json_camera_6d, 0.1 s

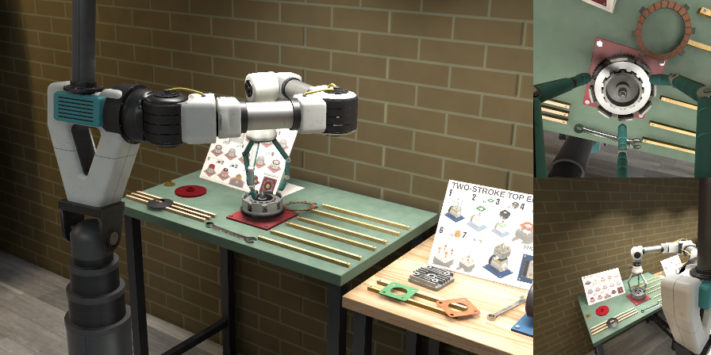R -12 30 2196, 1 94 33, 61 26 -75, 99, tips 0 -58 200, 46 26 199, -49 29 200. Camera 827, -1 -95 -32
{"arm": {"position": [-0.012, 0.030, 2.196], "rotation": [0.789, -0.212, 0.576, 0.614, 0.256, -0.747], "gripper": 0.099, "thumb": [0.000, -0.058, 0.200], "index": [0.046, 0.026, 0.199], "middle": [-0.049, 0.029, 0.200]}}

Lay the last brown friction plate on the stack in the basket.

{"arm": {"position": [-0.002, 0.004, 2.194], "rotation": [0.856, -0.238, 0.459, 0.514, 0.308, -0.801], "gripper": 0.097, "thumb": [0.000, -0.055, 0.200], "index": [0.047, 0.027, 0.199], "middle": [-0.047, 0.027, 0.200]}}
